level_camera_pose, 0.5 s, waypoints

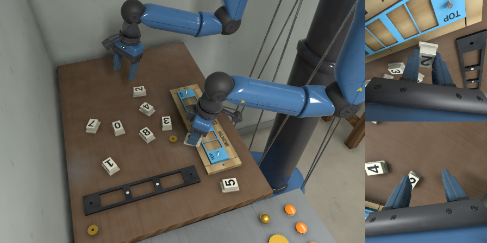R -208 676 844, -25 97 -7, -81 -17 56, 60. L 34 717 577, -25 97 6, -27 -1 -96, 27. Base. Camera 782, 0 75 67, 100 0 0
R448669461475597493419483556060 L508679394475597506473499404027 B500500500

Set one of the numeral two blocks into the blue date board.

R468677441487598487421498561060 L520680402472596492527500404018
